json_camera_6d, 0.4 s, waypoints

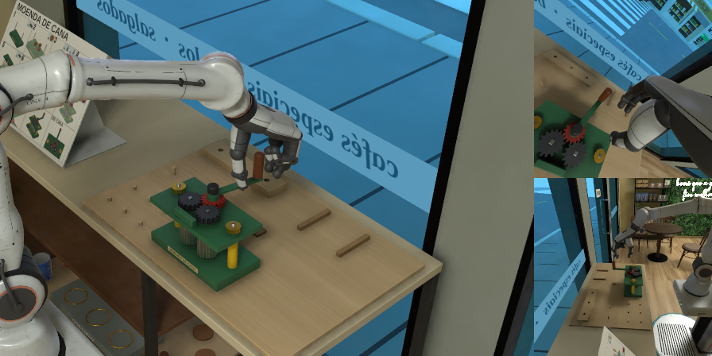R -16 -9 1675, -6 83 55, 73 -34 59, 60, tips 21 26 177, 34 107 178, 9 107 178, -14 57 94, -30 55 85. Base. Camera 1176, 5 -82 -57
{"arm": {"position": [-0.016, -0.009, 1.675], "rotation": [-0.681, -0.442, 0.585, 0.730, -0.340, 0.593], "gripper": 0.060, "thumb": [0.021, 0.026, 0.177], "index": [0.034, 0.107, 0.178], "middle": [0.009, 0.107, 0.178], "ring": [-0.014, 0.057, 0.094], "little": [-0.030, 0.055, 0.085]}, "base": [0.000, 0.000, 0.000]}

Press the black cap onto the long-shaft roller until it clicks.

{"arm": {"position": [-0.015, -0.015, 1.703], "rotation": [-0.680, -0.445, 0.583, 0.731, -0.355, 0.582], "gripper": 0.059, "thumb": [0.021, 0.026, 0.176], "index": [0.034, 0.107, 0.178], "middle": [0.009, 0.107, 0.178], "ring": [-0.014, 0.057, 0.094], "little": [-0.030, 0.055, 0.085]}, "base": [0.000, 0.000, 0.000]}
